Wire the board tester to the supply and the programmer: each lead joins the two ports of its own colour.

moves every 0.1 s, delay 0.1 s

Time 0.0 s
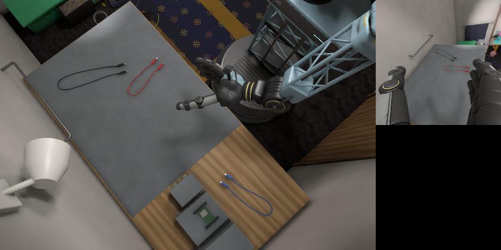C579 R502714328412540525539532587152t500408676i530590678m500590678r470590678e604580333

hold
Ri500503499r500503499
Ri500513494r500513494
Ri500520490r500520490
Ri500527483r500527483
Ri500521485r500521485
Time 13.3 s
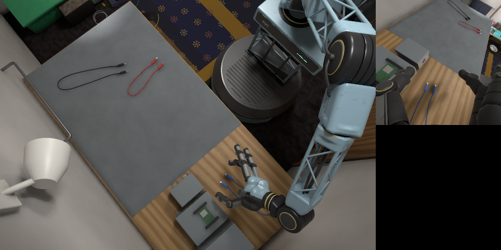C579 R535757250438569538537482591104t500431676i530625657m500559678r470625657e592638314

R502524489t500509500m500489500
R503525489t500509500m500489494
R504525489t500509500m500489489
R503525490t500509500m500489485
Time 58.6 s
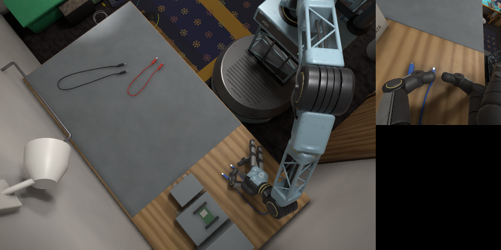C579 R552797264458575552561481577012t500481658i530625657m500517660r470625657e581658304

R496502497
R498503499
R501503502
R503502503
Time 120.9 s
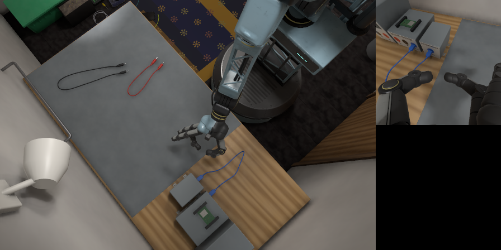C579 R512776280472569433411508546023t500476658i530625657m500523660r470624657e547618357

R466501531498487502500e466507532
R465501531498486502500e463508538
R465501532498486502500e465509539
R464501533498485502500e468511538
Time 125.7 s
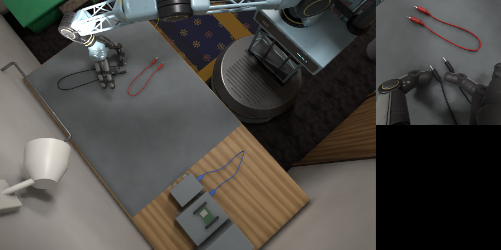C579 R416799384550583477471492405024t500475657i530625657m500523660r470624657e486692392

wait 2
R499500500
R499502500
R499504500
R499505500
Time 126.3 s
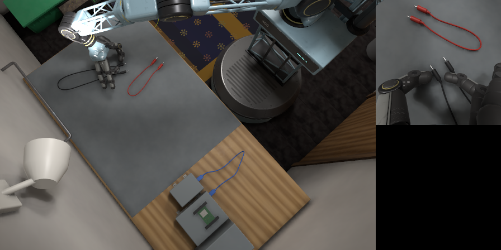C579 R416800384550584477471492405024t500475657i530625657m500523660r470624657e486693392

R499505500
R500505500
R501505500
R500500500
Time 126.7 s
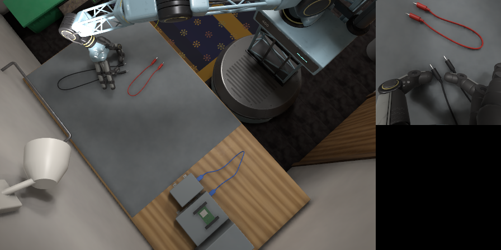C579 R416801384550584477471492405024t500475657i530625657m500523660r470625657e486694392

R500499499
Rt500499502
Rt500500501
hold
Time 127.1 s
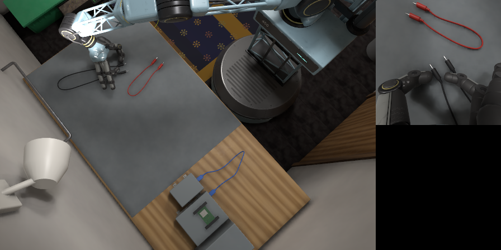C579 R416801384550584477471492405024t500475658i530625657m500523660r470625657e486694392

hold
Rt500504500m500497500
Rt500505500m500495500
hold
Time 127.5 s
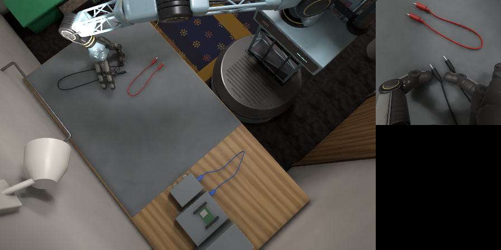C579 R416801384550584477471492405021t500476658i530625657m500521660r470625657e486694392

Rt500504500m500495500
Rt500503500m500495500
Rt500503500m500495500
Rt500499500m500499500
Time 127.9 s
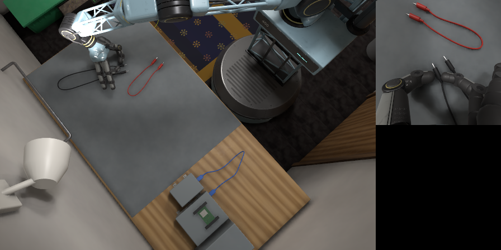C579 R416801384550584477471492405012t500480658i530625657m500516660r470625657e486694392

R501501500t500500498i500497502m500498498r500498502
Rt500501498i500493506m500497497r500493506
R500501500i500493506r500493506
R500501500t500503499i500492506m500496499r500492506
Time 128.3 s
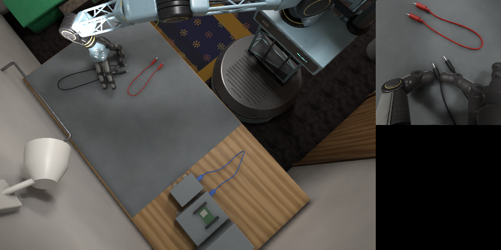C579 R416801384550584477471491405009t500481657i530621660m500513658r470623659e486694392

R500502501500500500500i500492506r500492506
R501501501i500492506m500496499
Rt500503500i500492505m500496499r500492506
Ri500492505
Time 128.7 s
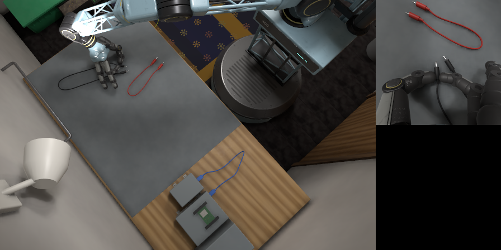C579 R416801384549584476471490405006t500482657i530612667m500512658r470620660e486694392

Rt500503499i500492505m500496499r500492506
Rt500503499i500492505
Ri500493504m500495498r500492506
Rt500504499i500496502
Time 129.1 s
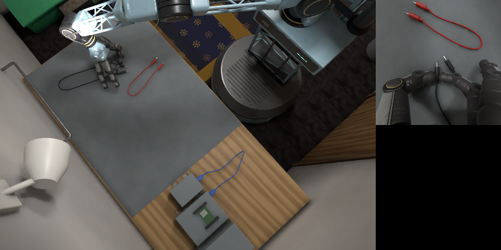C579 R416801384549584476471490405005t500483657i530601674m500511659r470619661e486693392

R502501499t500506498i500499500m500492496
R507496494500503497500t500508496i500504497m500489494
R513490486498507494500t500508496i500508495m500488494r500492506
R522484476496511492500t500509495i500509495m500487493r500493505
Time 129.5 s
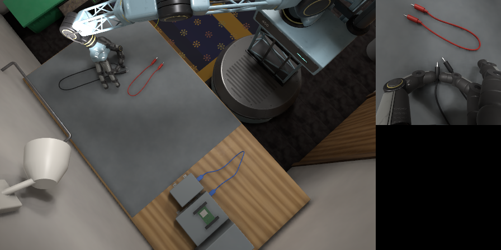C579 R417800382550583474468489406004t500483658i530601673m500511659r470615664e486692392

R529480467495514492500t500510495i500507496m500486492r500496503
R534480462494516492500t500510494m500485491e511460489
R536482460494516492500t500511494m500484491r500498501e514458491
R536485461494516493500
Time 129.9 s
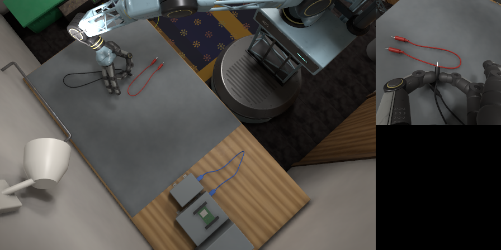C579 R427793371552576460452487413004t500483658i530608669m500511659r470610668e489680388

R537485459494516494500t500512493m500483490
R538487460494516495500m500482489
R538488459494516495500t500513492e517463493
R538489459494515496500
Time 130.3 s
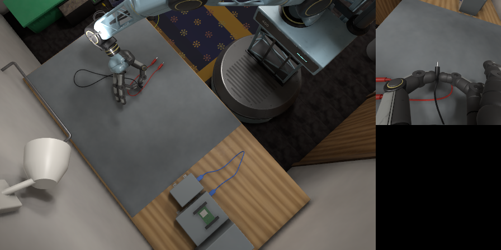C579 R444787352546567442431486429004t500483659i530609669m500511660r470608669e496664383

R537489460494515496500i500499501m500480487
R538490460494515497500t500514491r500499501
R538491459494515498500
R539491459494516499500t500515490i500498501m500479486
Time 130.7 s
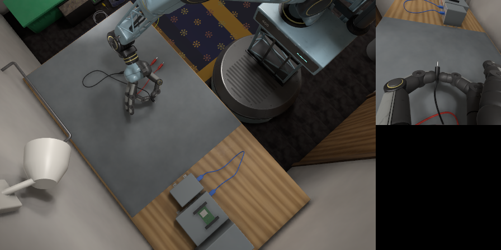C579 R459783335535560428417484447004t500483659i530608669m500511660r470608669e503651381

R539493458495516499500
R539494458496516500500t500516490m500477485r500498501e520474495
R540495458497515501500t500516489i500498501m500477484
R540495458497516502500m500476484r500497502
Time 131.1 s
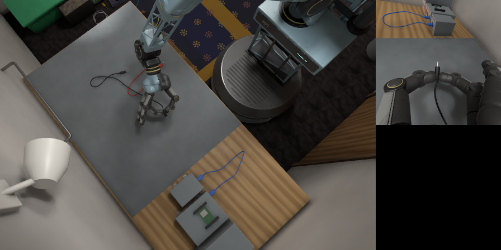C579 R474780318518555418407482468004t500483659i530606670m500511660r470607670e511640378

R540497457498516503500t500517488i500498501m500476483r500498501
R538499459499516503500m500475483e521484485
R536499461500515503500t500518488m500474482e521487482
R534500463501514503500
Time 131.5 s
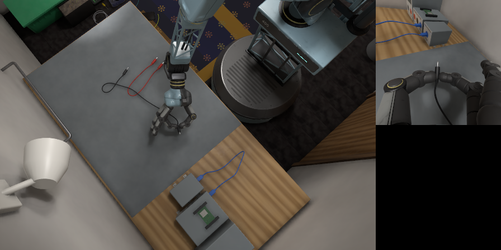C579 R489780302497553415403478489004t500483659i530605671m500511660r470604672e520632373

R533501464502514504500t500519487i500498501m500473481r500499501
R533502465502514504500
R531502466503514504500
R530502466503514503500t500520485i500498501m500472479r500498501
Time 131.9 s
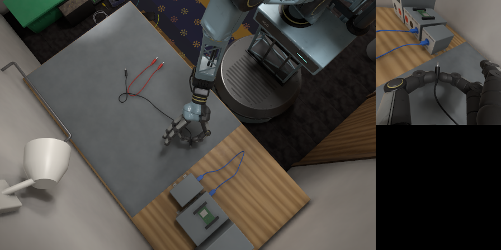C579 R502780288479555419404473507004t500483659i530603672m500511660r470604672e530629361

R528503467504514503500e544497455
R527504468504513503500i500498501m500471478r500498501e548497455
R526503469505513504500t500521485i500498501m500470478r500498501e546499460
R526503469505513503500e543501466
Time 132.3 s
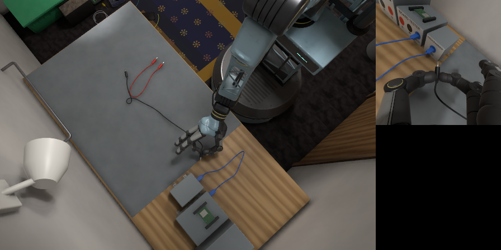C579 R513782276463558427408469522004t500483659i530601673m500511660r470602673e546628345

R525504469505513503500t500522484i500498501m500469477r500498501e546502467
R525505469505513502500
R524504469506513502500t500523482i500498501m500469475r500498501
R524503470506514502500
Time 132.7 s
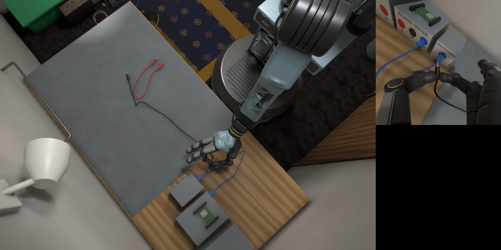C579 R521784266451561438413465534003t500483659i530600674m500510660r470600674e563628332

R523504469506514502500i500498501m500468474r500498501
R521504470505513502500t500524481i500498501m500467473r500498501
R518503472505512502500
R517503474505512501500t500526481i500498501m500464471r500498501
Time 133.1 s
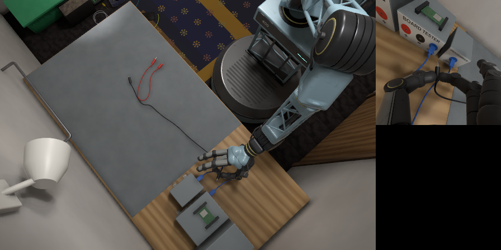C579 R532786254439565454421460547003t500483659i530598675m500510660r470598675e584631321

R516504474505512501500e533514484
R515503474505512500500t500527480i500498501m500464470r500498501e516515487
R513504476505512500500i500498501r500498501e500516488
R511505475506513499500t500525482i500493503m500467475r500495502e487519488
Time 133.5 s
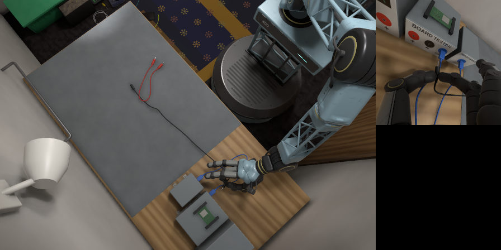C579 R538788244433567469430456556003t500483660i530596675m500510660r470596676e596636315

R509507475508515498500t500522485i500491504m500471480r500493503e483525485
R504507479508515497500t500518487i500491503m500476484r500493503
R500506486506512496500t500515490i500497501m500480488r500496501
R496505493504508497500i500503499r500500499
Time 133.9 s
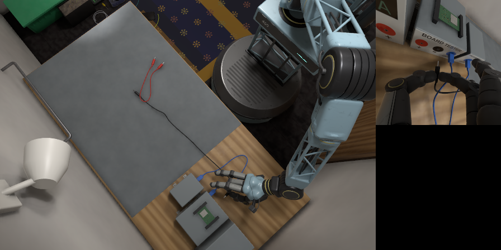C579 R541790236430571487439452563003t500484661i530588679m500510661r470590679e591645310

R496502496502505498500i500506498m500480487r500504498
R498502499
R499500499500501499500i500504498r500504499
hold
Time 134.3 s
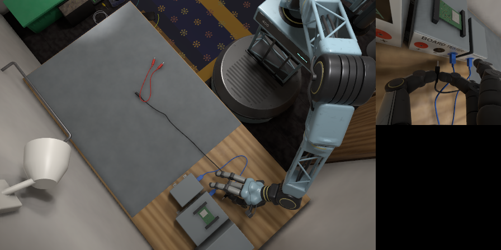C579 R540792235432573496443451566003t500484661i530592677m500510661r470592677e588649308

hold
hold
R499499500
R494498496502500499500
R490497493504501498500
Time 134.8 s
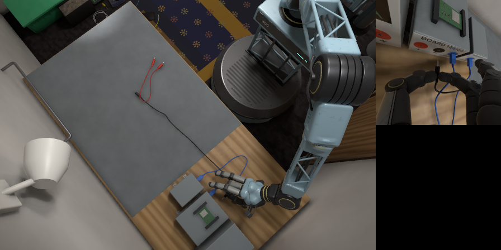C579 R540792234433574496443451566003t500484661i530594676m500510661r470594677e587649308

R488498491504501498500
R490500493
R493500494
R496499496
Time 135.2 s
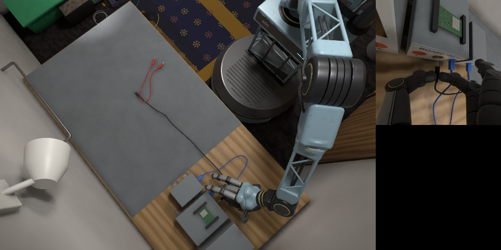C579 R536791231434575500443449565003t500484661i530594676m500510661r470594677e583652307

R497499497
R497500498
R497500499499499500500
R497499499
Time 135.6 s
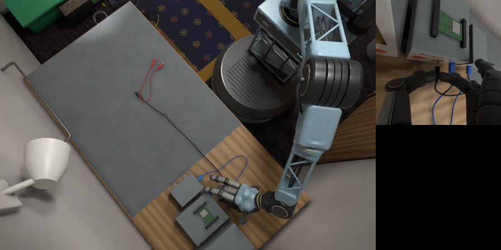C579 R535791230434575500443450565003t500484661i530594676m500510661r470594677e582653307

R497499499
R497499498500499500500
Rt500517488i500501500m500476483r500501499
R498499499t500520486m500472479
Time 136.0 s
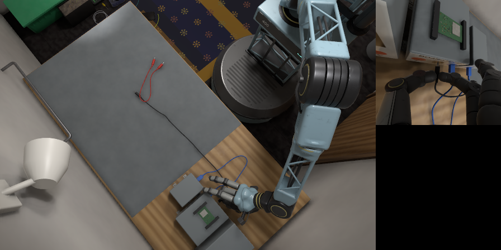C579 R534791230434575499442450564003t500484660i530594676m500510661r470594677e581652307

Rt500522484m500469476
Rt500524482m500467472
Rt500526480m500464469
Rt500527479m500463467
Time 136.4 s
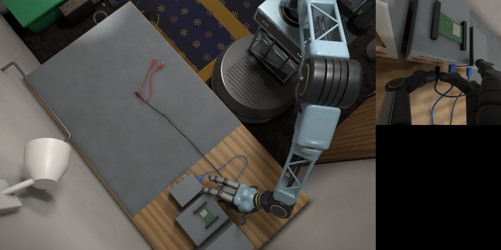C579 R534791229434575499441450564003t500484660i530595676m500510661r470595676e581652307

hold
R497499499
R496499498
R495499497500499500500
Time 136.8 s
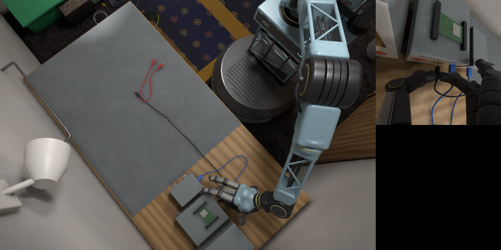C579 R534791229434575499441450564003t500484661i530595676m500510661r470595676e581652307

R495499498
R495499497
R494499496
R493499496
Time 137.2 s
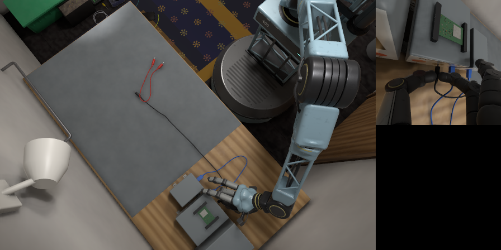C579 R533791229435576498440450563003t500484661i530595676m500510661r470595676e581653307

R493499495
R492499495
hold
hold
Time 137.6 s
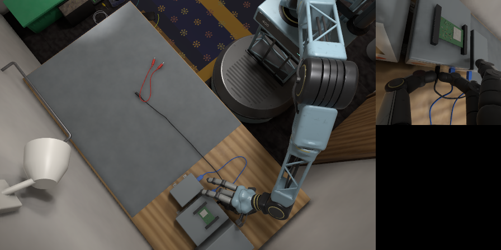C579 R532791228435576498440450563003t500484661i530595676m500510660r470595676e580653307

hold
R498499500
R500499502
R501499502
hold
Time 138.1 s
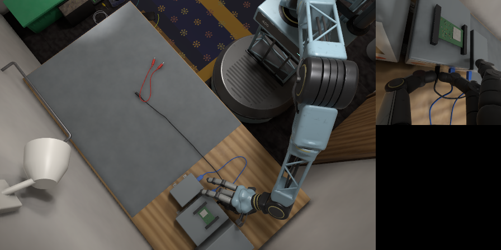C579 R532791228435576498440450563003t500483661i530595676m500510660r470595676e580653307

hold
R500499501500500500500
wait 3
R500500500500500500500
hold
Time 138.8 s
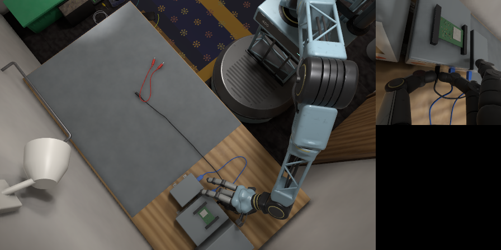C579 R532791228435576498440450563003t500484661i530595676m500510660r470595676e580653307

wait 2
Rt500521486m500472479
R501499501t500506496m500490495
R501499502500501501500t500499500m500499500
Rm500501500
Rt500499500
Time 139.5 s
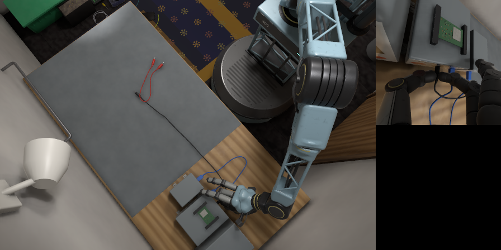C579 R532791228435576498440450563003t500483661i530595676m500509661r470595676e580653307

Rt500498500m500502500
Rt500496500m500504500
Rt500494499i500511494m500507500r500511494
Rt500496498i500519489r500520489
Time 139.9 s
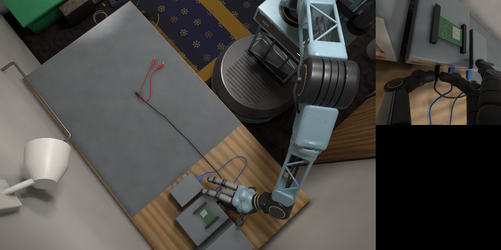C579 R533791228434575498441450563007t500481661i530595676m500512661r470595676e580653307

Rt500500498i500520488r500520488
Rt500502498i500517488m500502499r500514491
Ri500511492r500511492
Rt500502499i500508494r500508494
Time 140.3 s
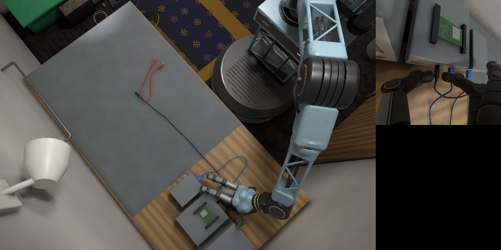C579 R532791228434575498441450563015t500478659i530616664m500517661r470616664e580653307

Rr500505496
Rr500502498
hold
R500499501r500501499
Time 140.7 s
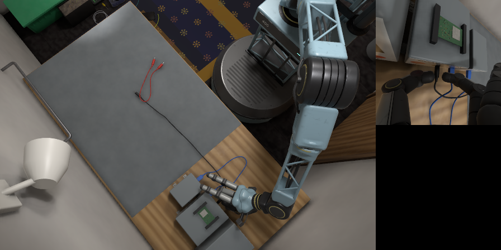C579 R532791228434575498441450563014t500480658i530624657m500518660r470623658e580653307

R503495505i500500499r500503497
R505490512499502500500r500503497
R500485529496508501500i500502498
R491483543493514501500t500498500m500502500r500503497
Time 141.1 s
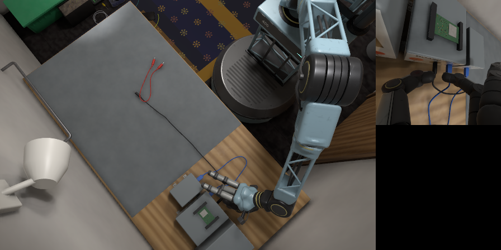C579 R534788231434575499442450565015t500480658i530621661m500518660r470622659e581651308

R483483551492517502500t500495500m500505500
R479485551492518503500
R478488549492519504500t500497500e503481513
R477490547492519505500
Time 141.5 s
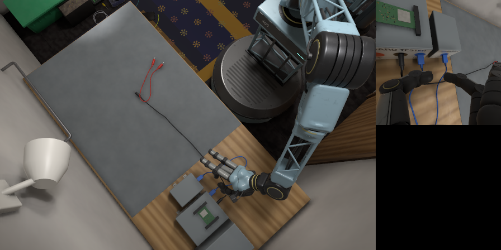C579 R527782251432573505460457581023t500476658i530623659m500522660r470622659e581640315

R477490546493519505500
R477490546494519506500
R476491545494520506500
R476492544495520506500
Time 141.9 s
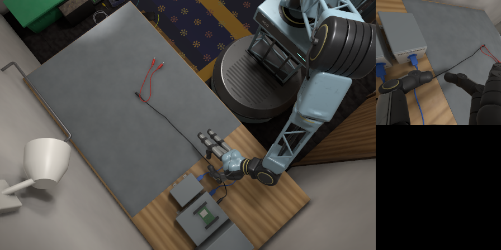C579 R518778270429569515486465593024t500476658i530623658m500523660r470622659e582634320

R475493544496520506500
R475494544497519506500e495498503
R475495543497519506500
R475496542497520505500
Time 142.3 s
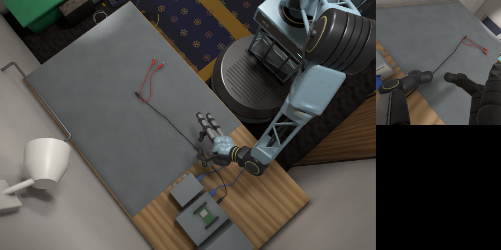C579 R508775288430565530514471595024t500476658i530623658m500523660r470622659e579631322

R474497542498521504500
R473498542499520504500
R474499541499520504500
R473500541499520503500
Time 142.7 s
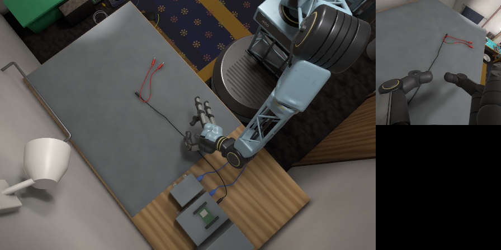C579 R498774305437562546541476588024t500475658i530623658m500523660r470622659e573632324

R473501540499521502500
R472501540499521502500e475508505
R472503540499520501500e474508506
R472503540498520501500
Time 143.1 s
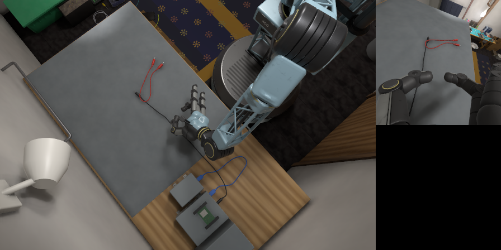C579 R488774321450561562565479573024t500475658i530623658m500523660r470622659e563634326

R471504540498521500500
R471505539498521500500
R472506539498520499500
R472507539497520499500
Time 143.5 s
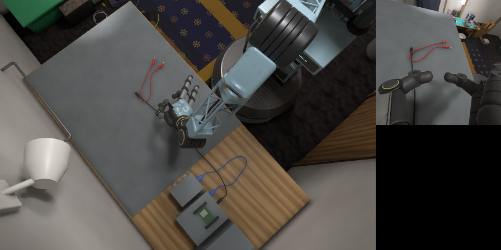C579 R477776337469563572583481552024t500475658i530623658m500523660r470622659e551638330

R472506539497520499500
R472507538497520500500e466514518
R473507538498520500500e467515518
R473507537498520500500e467516520
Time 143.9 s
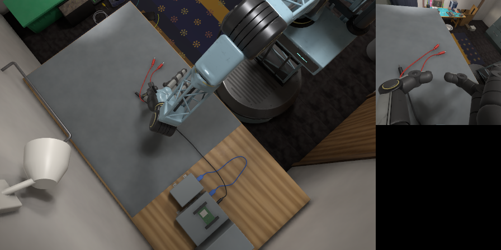C579 R466779352491566575594482528024t500475658i530623658m500523660r470622659e536643338

R474508537497520500500e466516522
R475509536497520501500e466517525
R478509535498520501500e462516534
R481510531499519501500e461516541
